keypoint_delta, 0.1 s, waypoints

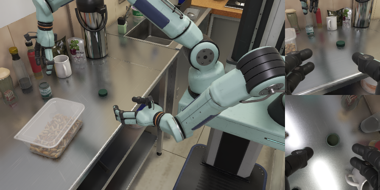R -445 650 1003, -20 97 -14, -55 0 83, 76, tips 0 -50 177, 15 48 178, -15 48 178. L -65 722 813, -69 24 68, 70 0 71, 78, tips 0 51 177, 15 -49 178, -15 -49 178. Camera 811, 0 63 77, 100 0 0

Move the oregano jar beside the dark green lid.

R498509498499501504504501496t500502500i500498500m500498500 L501500500499500502496499494t500500500i500500500m500500500
